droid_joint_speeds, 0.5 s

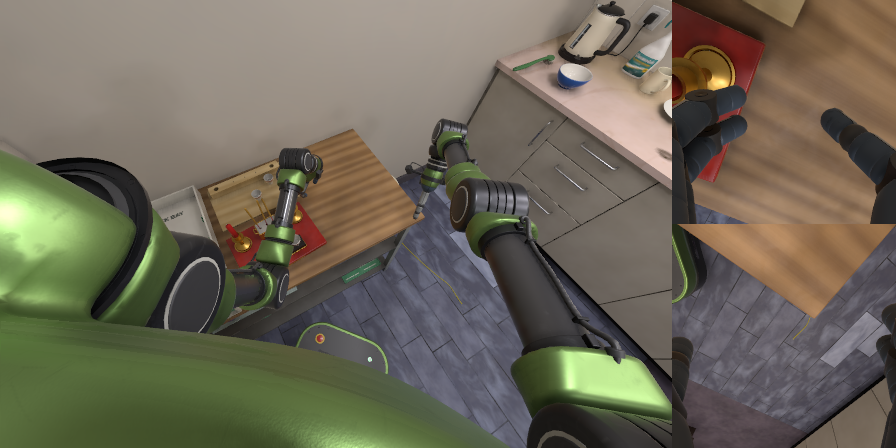R joints -12 61 15 9 -115 13, 664 -77 169, 0 0 -100, 100 0 0, 126, tips 0 -75 146, 12 74 147, -12 74 147. L joints 11 10 97 12 -68 147, 591 319 139, 3 16 -99, 95 -31 -2, 51, tips 0 35 145, 12 -34 147, -12 -34 147. Torso joints 704. Base. Camera 96 23 911, 44 17 -88, 35 -94 0

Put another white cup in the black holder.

[0.00, 0.01, -0.02, 0.00, 0.01, 0.00, 0.00, 0.000, 0.000, 0.000, 0.000, 0.000, 0.000, 0.000, 0.000, 0.000, 0.41, 0.30, -0.59, 0.45, 0.05, -0.85, 0.59, 0.000, 0.000, 0.000, 0.000, 0.000, 0.000, 0.000, 0.000, 0.000, 0.000, 0.000, 0.000, 0.000]
